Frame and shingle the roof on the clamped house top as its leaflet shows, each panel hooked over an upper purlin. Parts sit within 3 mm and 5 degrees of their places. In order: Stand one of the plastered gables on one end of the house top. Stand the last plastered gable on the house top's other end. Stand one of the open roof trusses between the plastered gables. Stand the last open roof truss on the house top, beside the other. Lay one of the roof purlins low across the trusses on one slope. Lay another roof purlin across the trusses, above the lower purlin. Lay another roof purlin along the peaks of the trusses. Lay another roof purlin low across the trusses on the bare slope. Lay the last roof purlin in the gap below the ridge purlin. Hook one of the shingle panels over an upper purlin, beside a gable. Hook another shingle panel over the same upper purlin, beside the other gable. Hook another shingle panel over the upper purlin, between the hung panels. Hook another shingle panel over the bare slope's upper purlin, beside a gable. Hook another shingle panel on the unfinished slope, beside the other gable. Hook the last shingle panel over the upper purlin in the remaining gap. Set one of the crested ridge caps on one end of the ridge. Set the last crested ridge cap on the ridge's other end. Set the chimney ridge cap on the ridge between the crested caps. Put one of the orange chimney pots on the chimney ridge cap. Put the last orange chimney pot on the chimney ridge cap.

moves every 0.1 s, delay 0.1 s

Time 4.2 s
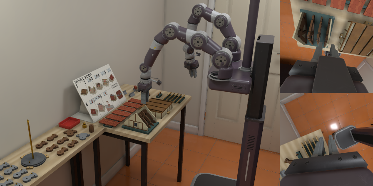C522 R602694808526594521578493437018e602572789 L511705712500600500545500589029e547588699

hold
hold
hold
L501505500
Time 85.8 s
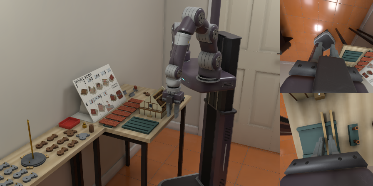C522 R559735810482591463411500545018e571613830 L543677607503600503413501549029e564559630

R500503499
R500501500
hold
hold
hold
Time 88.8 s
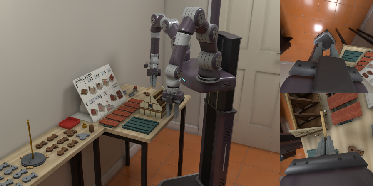C522 R523711793500586449418530550007e526593814 L543677607503600503413501549029e564559630

R476505450494496487500
R480509452494496487500
R487510459495496489500
R494509469496497492500
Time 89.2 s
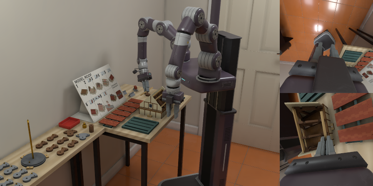C522 R513714773520580443423549541007e508600800 L543678607503600503413501549029e564559630

R499506482497499496500
R501503492
hold
hold
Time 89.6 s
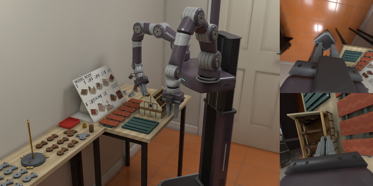C522 R512716767526577441425554538007e505603797 L543678607503600503413501549029e564559630

hold
R501500499501499499500
R502501497
R503502496502498499500
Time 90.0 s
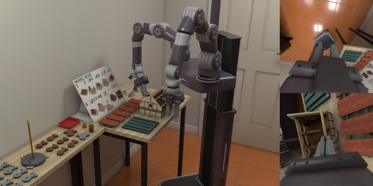C522 R512716766527577442425555538007e504603796 L543678607503600503413501549029e564559630

R504502496502498498500
R504502496502497498500
R504503496502498499500
R504503496
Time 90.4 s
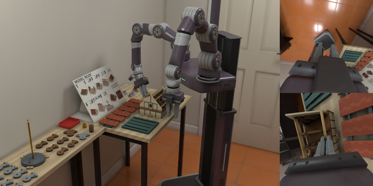C522 R513717765530578445425555537007e502604794 L543678607503600503413501549029e564559630

R504503497
R503502497500499500500
R501501497
R501501497499501500500
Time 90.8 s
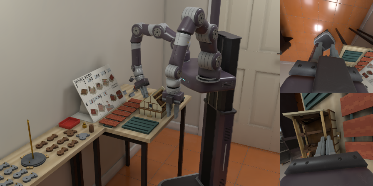C522 R514719763531578446425555537007e502605793 L543678607503600503413501549029e564559630

R503503497499502501500
R504503498498502501500
R505503499498502501500
R505503499498503501500
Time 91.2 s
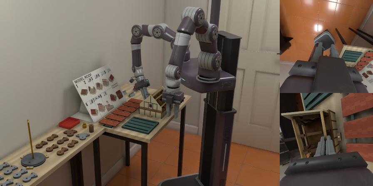C522 R515720762529577443426556537007e502607794 L543678607503600503413501549029e564559630

R505503499
R504502499e498503504 Le500500501
R504500498
R505498498
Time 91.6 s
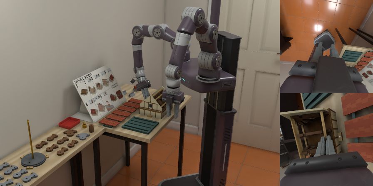C522 R517722762527577442426556538007e502608796 L543678607503600503413501549029e564559630

R504498499498500497500
R503500499495500492500
R502501499495500490500
R501502499496500491500
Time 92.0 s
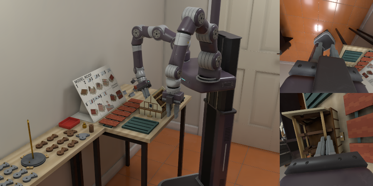C522 R518721761533572438431562536007e502612797 L543678607503600503413501549029e564559630

R501502500497500494500
R501501500499500497500
hold
hold
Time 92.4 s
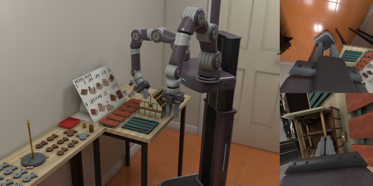C522 R518722761538566436436569533007e501615796 L543678607503600503413501549029e564559630

hold
R501500500500500500511
hold
hold
hold
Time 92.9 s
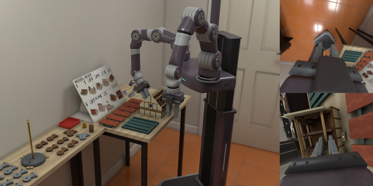C522 R518722761539566436436569533018e501615796 L543678607503600503413501549029e564559630

hold
R499497501
R497493505501500501500
R493486514502501504500
R495481524503501507500
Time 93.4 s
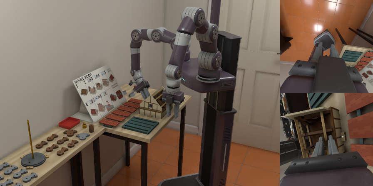C522 R517720763538567436435568534018e502611797 L543678607503600503413501549029e564559630

R501480536504501512500
R509484543506501515500
R516489545507501516500
R523495543508500516500
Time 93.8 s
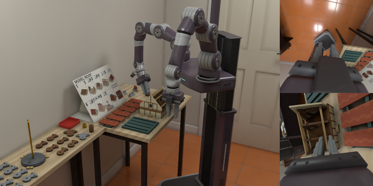C522 R517713778523577441425553539018e514599808 L543678607503600503413501549029e564559630

R529500541508500516500
R533506539508500515500
R537511536508499514500
R540515533509499513500
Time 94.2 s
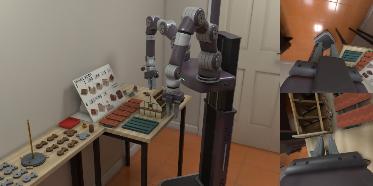C522 R529714795503586449415529544018e534596820 L543678607503600503413501549029e564559630

R541518530509499512500
R540521527508499510500
R538523524508499509500
R531522520507499508500
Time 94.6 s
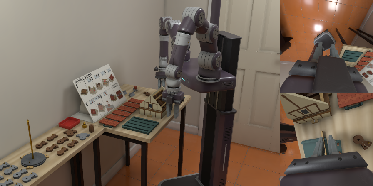C522 R545722808488590458412509546018e556602828 L543677607503600503413501549029e564559630

R522518513505499505500
R513512508503499502500
R506506503
R501502500501500500500
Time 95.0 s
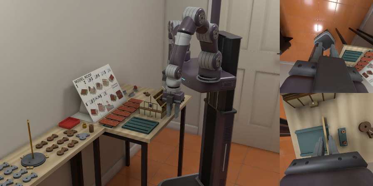C522 R553728813482591463411500545018e564606829 L543677607503600503413501549029e564559630

R500500499
hold
hold
R501506499
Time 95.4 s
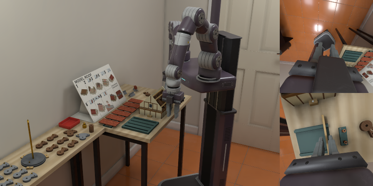C522 R553729813482591464411500545018e565607829 L543677607503600503413501549029e564559630

R501513499
R501514499
R500510500500501500500
R500507500
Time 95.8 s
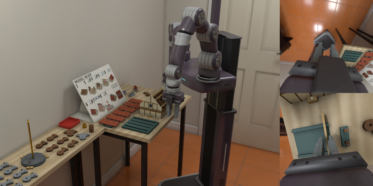C522 R553734813482591464411500545018e565612830 L543677607503600503413501549029e564559630

R500506500
hold
hold
hold
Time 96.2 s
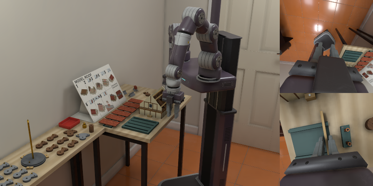C522 R553736813481591464411500546018e565614830 L543677607503600503413501549029e564559630

R500499499500500500482
hold
hold
hold
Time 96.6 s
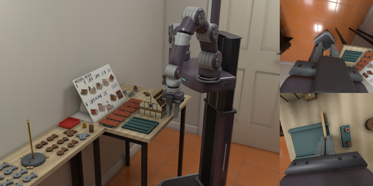C522 R553736813481591464411500546007e565614830 L543677607503600503413501549029e564559630

R501498500
R501496500
R497488499
R490476498499501500500
R482465496497503499500
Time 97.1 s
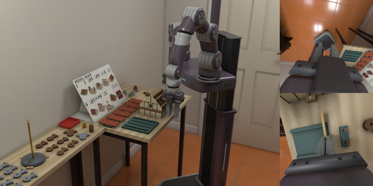C522 R552731813481591464411500546007e564609830 L543677607503600503413501549029e564559630

R473459493495504498500
R467459488493504497500
R464462481492504496500
R465467473492503494500
